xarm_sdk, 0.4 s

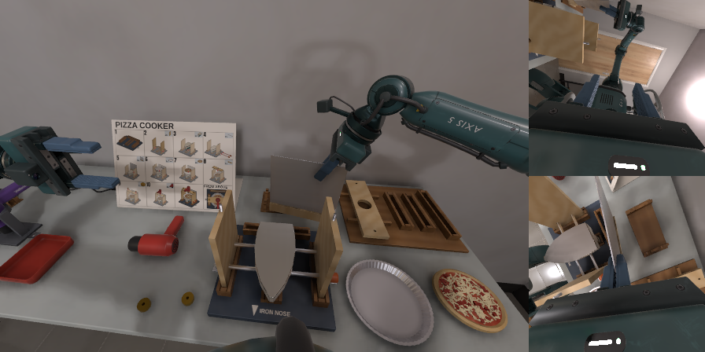R 516 -79 1001, 8 40 -91, 98 -20 0, 2. L 360 311 1101, 0 -100 -1, 0 -1 100, 60. Base. Camera 115 10 1296, 78 9 -61, 11 -99 0
right.set_servo_cartesian([516.1, -78.5, 1001.0, 180.0, -24.4, 78.6])
right.set_gripper_position(13)
left.set_servo_cartesian([360.0, 311.5, 1101.3, 90.3, -0.1, 0.2])
left.set_gripper_position(463)
base.move(0.0, 0.0, 0.0)

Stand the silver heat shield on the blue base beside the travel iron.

right.set_servo_cartesian([502.5, -18.3, 974.6, 180.4, -24.7, 90.1])
right.set_gripper_position(0)
left.set_servo_cartesian([359.7, 311.7, 1101.7, 90.3, -0.1, 0.2])
